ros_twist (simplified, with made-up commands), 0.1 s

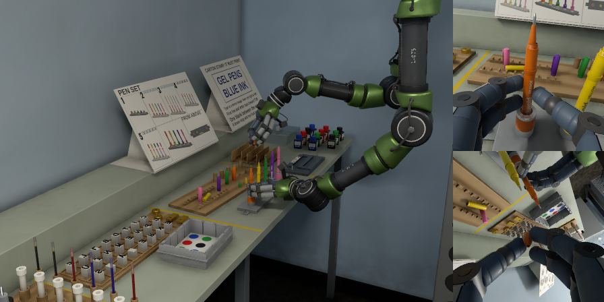R 534 103 1065, 11 73 -67, -85 42 32, 2, tips 0 -11 146, 12 9 147, -12 7 146. L 508 167 925, 99 0 -17, 0 -100 0, 7, tips 0 12 146, 12 -13 147, -12 -12 147. Base. Camera -114 1621 1545, 42 -85 -30, -90 -44 0

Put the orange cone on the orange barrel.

right_twist: {linear: {x: -0.042, y: 0.114, z: -0.023}, angular: {x: -1.26, y: -0.68, z: 1.62}}
right_gripper: {position: 0.000}
right_thumb: {thumb_x: 0.000, thumb_y: 0.000, thumb_z: 0.000}
right_index: {index_x: 0.000, index_y: 0.000, index_z: 0.000}
right_middle: {middle_x: 0.000, middle_y: 0.000, middle_z: 0.000}
left_twist: {linear: {x: 0.000, y: 0.000, z: 0.000}, angular: {x: 0.00, y: 0.00, z: 0.00}}
left_gripper: {position: 0.000}
left_thumb: {thumb_x: 0.000, thumb_y: 0.000, thumb_z: 0.000}
left_index: {index_x: 0.000, index_y: 0.000, index_z: 0.000}
left_middle: {middle_x: 0.000, middle_y: 0.000, middle_z: 0.000}
cmd_vel: {linear: {x: 0.000, y: 0.000}, angular: {z: 0.00}}
